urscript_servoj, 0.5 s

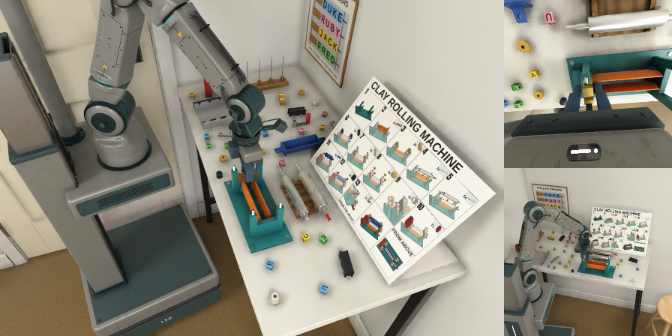R joints 31 16 -21 120 9 45 -49, 328 -314 70, 0 0 -100, -15 -99 0, 27. Torso joints 429. Camera 25 -932 796, 32 62 -72, 89 -46 0
servoj([0.5395, 0.2867, -0.3733, 2.0918, 0.1484, 0.7805, -0.8575])
rq_move(193)
set_torso([0.429])

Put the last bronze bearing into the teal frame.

servoj([0.5291, 0.2495, -0.3813, 2.0662, 0.1248, 0.8401, -0.8360])
